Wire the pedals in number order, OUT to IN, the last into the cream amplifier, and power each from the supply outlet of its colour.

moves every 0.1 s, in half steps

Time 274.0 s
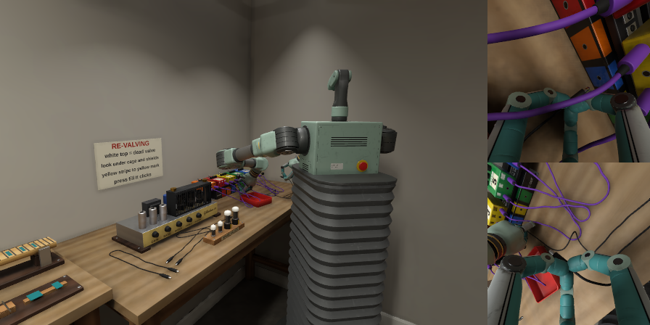C510 R562588629447578534565563457002t500491627i509502632m491502632e656516625 L497614643452582530430443544001t500509628i509498633m492498633e478551575

Lt500494497i481507485m519508485
hold
Lm519508484
L502496499t500493496i481508484
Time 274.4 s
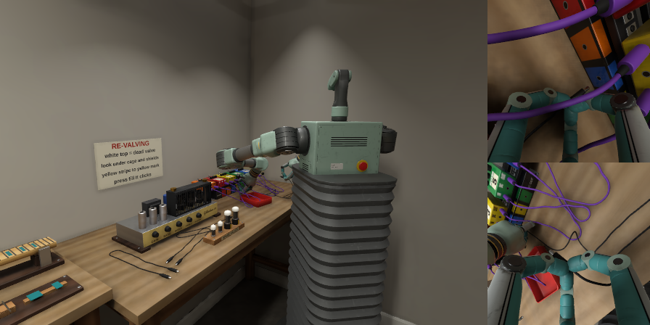C510 R562588629447578534565563457002t500491627i509502632m491502632e656516625 L496614643452582530430443544001t500509629i509499634m492499634e478551575

L497496502
L492496506m520508484
L486496511
L484496512
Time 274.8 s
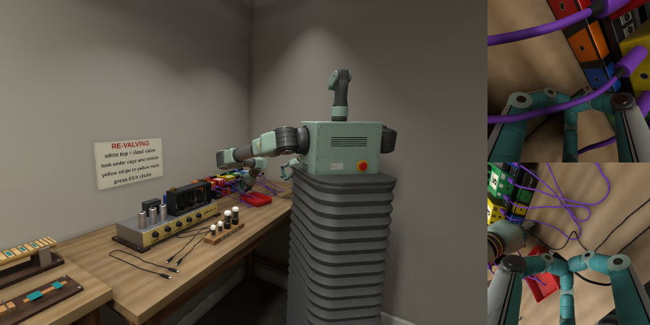C510 R562588629447578534565563457002t500491627i509502632m491502632e656516625 L495614644452582530430443544001t500508629i509499634m492499634e478551575

L484496512501502502500i480508484m520508483
L489496508
L494496505
Lt500492496i480508483
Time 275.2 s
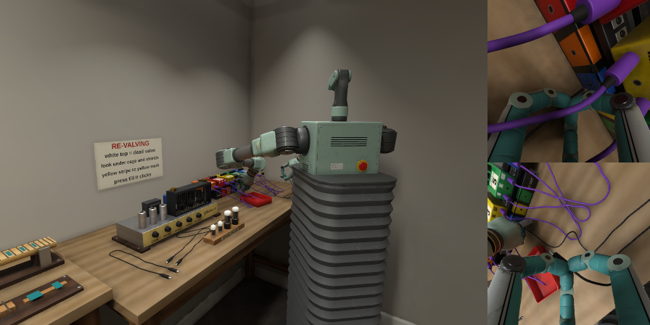C510 R562588629447578534565563457002t500491627i509502632m491502632e656516625 L493614646451582531431442544001t500509629i508499634m492499634e478551574

hold
hold
L502494496
L502492493500500497500t500492495
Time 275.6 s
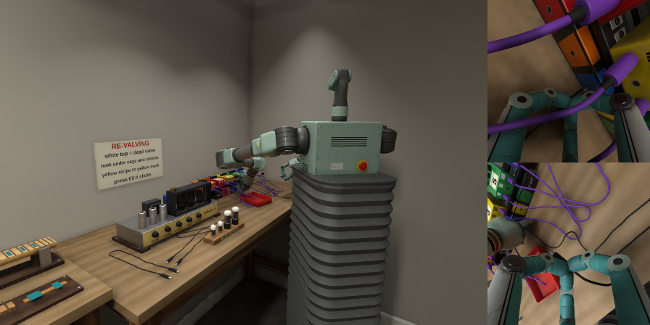C510 R562588629447578534565563457002t500491627i509502632m491502632e656516625 L493614646451582531431442544001t500508630i508498635m492498635e478551574

L499492496
L496492501
L491494504
L489496506
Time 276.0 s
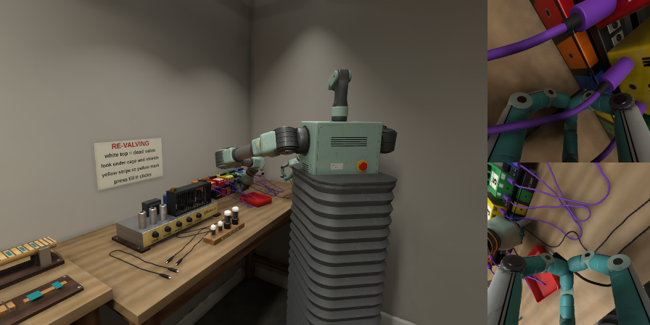C510 R562588629447578534565563457002t500491627i509502632m491502632e656516625 L492613646452582531430443544001t500508630i508498635m492498635e477550574

hold
hold
Lm521509482
R500498497
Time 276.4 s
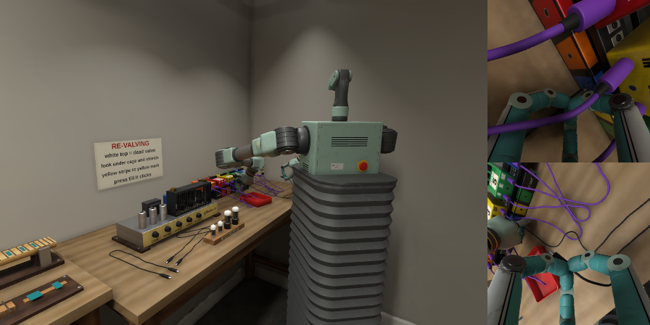C510 R562588629447578534565563457002t500491627i509502632m491502632e656516624 L492614646453582531430443544000t500507630i508498635m492498635e477550574

hold
hold
L502494499
L506494495
L508494494
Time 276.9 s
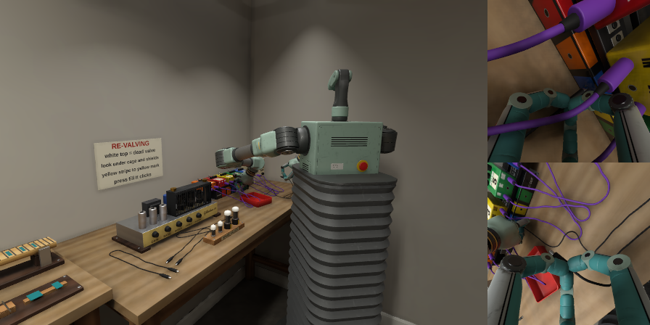C510 R562588629447578534565563457002t500491627i509502632m491502632e656516625 L492613646452582531430443544000t500508630i508498635m492498635e477550574

L510496493i479509482
L511498494
L511500494
hold
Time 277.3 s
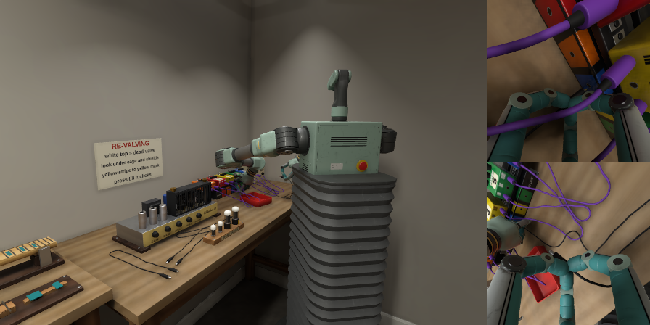C510 R562588629447578534565563457002t500491627i509502632m491502632e656516625 L493613646452582531430443544000t500508630i508498635m492498635e477550574

hold
hold
hold
L498496501500500503500
L494496505
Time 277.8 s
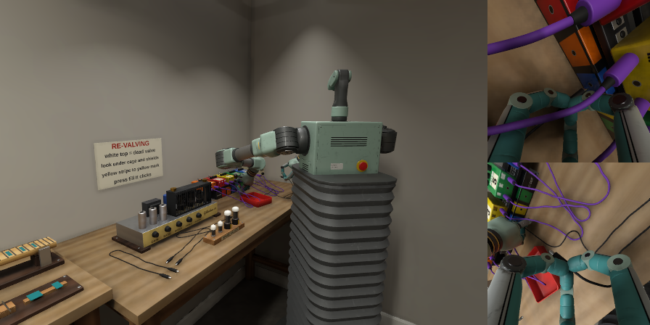C510 R562588629447578534565563457002t500491627i509502632m491502632e656516625 L493614646452582531431443544000t500508630i508498635m492498635e477551574

L490496507
L490496507
L494496505
hold
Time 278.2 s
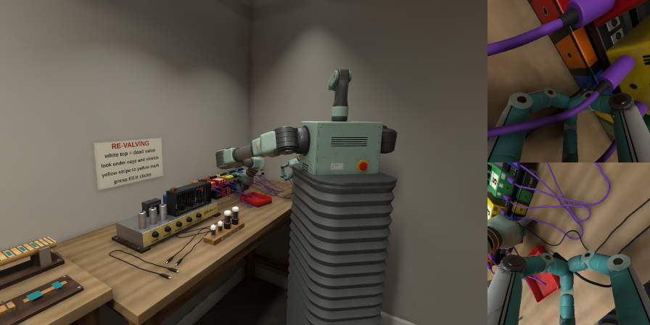C510 R562588629447578534565563457002t500491627i509502632m491502632e656516625 L492614647452582531431443544000t500507630i508498635m492498635e478551574

hold
hold
L494488502t500489492i476511477m525511477
L491482502i475512476m526512476
L488480504i475512475m526512475
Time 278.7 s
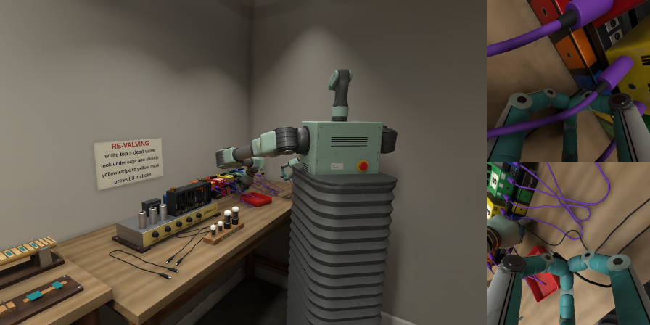C510 R562588629447578534565563457002t500491627i509502632m491502632e656516624 L492613647452582531431443545000t500507630i508498635m492498635e478550574

L482484506t500489491i474512475
L473484510t500489491i474513475
L468486511
L468486511t500489491
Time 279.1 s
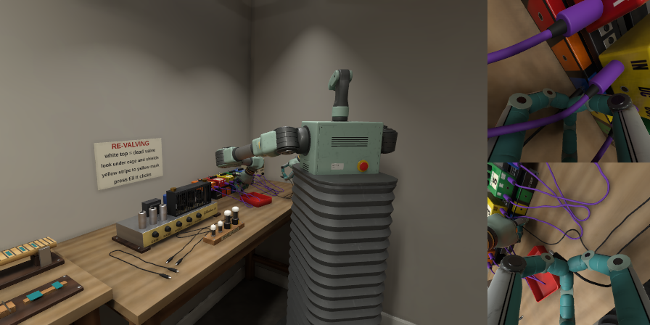C510 R562588629447578534565563457002t500491627i509502632m491502632e656516624 L490612647452582531431443545000t500506630i508497635m492497635e477549574

Lm527514474
Lt500489491
Li474514474
hold
Li473515474
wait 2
Lt500489490m527515473
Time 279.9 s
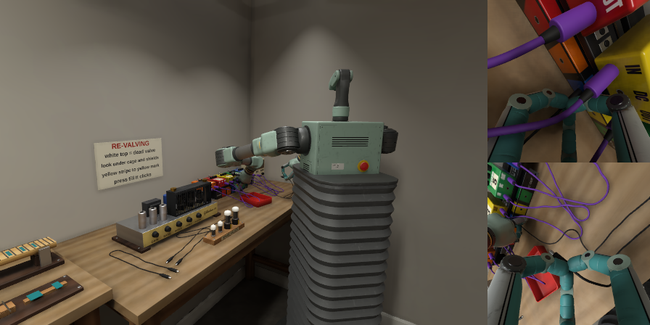C510 R562588629447578534565563457002t500491627i509502632m491502632e656516624 L490612648453583531431444545000t500505630i508496636m492496636e477549574

L499498498500500500500
hold
Li473515473
hold
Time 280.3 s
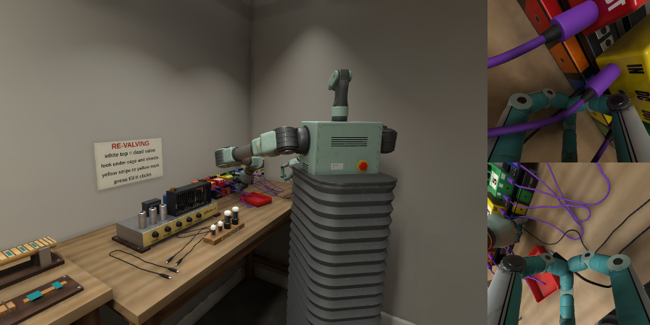C510 R562588629447578534565563457002t500491627i509502632m491502632e656516625 L490612648453583530431444546000t500506631i508497635m492497635e477549574

hold
L493496500
L484494505502498503500
L473490508504496505500
L472490509
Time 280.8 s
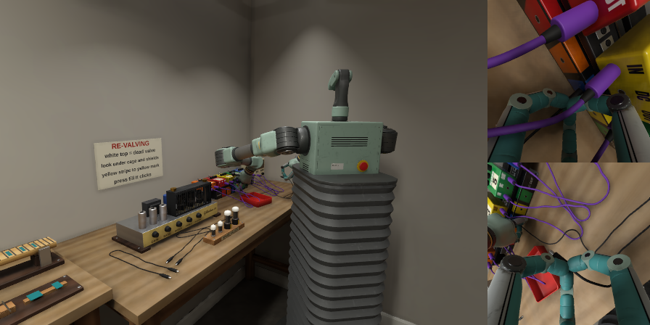C510 R562588629447578534565563457002t500491627i509502632m491502632e656516625 L490612648453583531431444545000t500506630i508496635m492496635e477549574

L472490509
hold
hold
L480492507
L485494504
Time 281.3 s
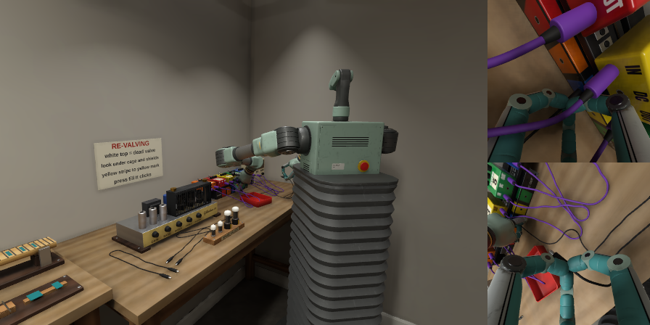C510 R563588629447578534565563457002t500491627i509502632m491502632e656516624 L490612648452583531431444545000t500505630i508495636m492495636e477549574

L493496500
L497498500
L500498497
L502498496
